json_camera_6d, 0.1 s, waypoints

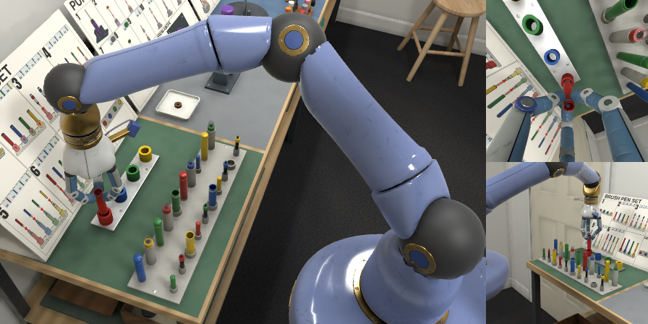R -270 57 855, -8 65 75, 21 75 -63, 11, tips 0 -11 146, 12 7 146, -13 8 146. Base. Camera 801, 7 -65 -75
{"arm": {"position": [-0.270, 0.057, 0.855], "rotation": [0.974, -0.111, 0.196, 0.211, 0.750, -0.627], "gripper": 0.011, "thumb": [0.000, -0.011, 0.146], "index": [0.012, 0.007, 0.146], "middle": [-0.013, 0.008, 0.146]}, "base": [0.000, 0.000, 0.000]}

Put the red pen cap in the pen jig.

{"arm": {"position": [-0.270, 0.061, 0.859], "rotation": [0.976, -0.109, 0.191, 0.207, 0.748, -0.630], "gripper": 0.000, "thumb": [0.000, -0.001, 0.141], "index": [-0.002, 0.002, 0.139], "middle": [0.001, 0.001, 0.138]}, "base": [0.000, 0.000, 0.000]}
